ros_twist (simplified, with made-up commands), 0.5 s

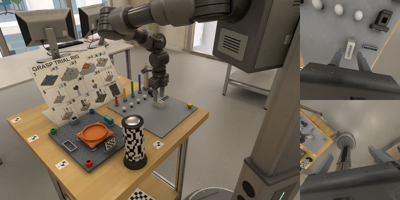R 330 -201 489, 0 0 -100, 0 -100 0, 110. L 404 261 63, 0 0 -100, 48 -87 0, 44. Base. Camera -428 604 601, 80 -28 -53, -34 -94 -1

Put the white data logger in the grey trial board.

right_twist: {linear: {x: 0.000, y: 0.000, z: 0.000}, angular: {x: 0.00, y: 0.00, z: 0.00}}
right_gripper: {position: 0.110}
left_twist: {linear: {x: -0.001, y: 0.002, z: -0.036}, angular: {x: 0.00, y: 0.00, z: 0.00}}
left_gripper: {position: 0.044}
cmd_vel: {linear: {x: 0.000, y: 0.000}, angular: {z: 0.000}}
